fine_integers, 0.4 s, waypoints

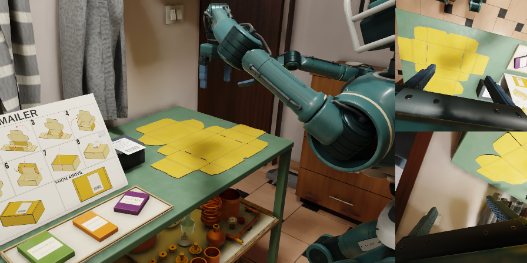R 646 -228 997, 90 23 -37, -41 75 -53, 110. L 527 103 1050, 0 0 -100, 0 100 0, 110. Base. Camera -206 1023 1359, 61 -70 -38, -75 -66 2
64556,-22787,99687,-8102,17780,-2343,11000,52654,10251,105020,2,-31405,3,11000,0,0,0

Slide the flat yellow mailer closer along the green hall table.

62965,-20966,93332,-4172,22641,-221,11000,52653,10255,105015,0,-31406,11,11000,0,-36,0
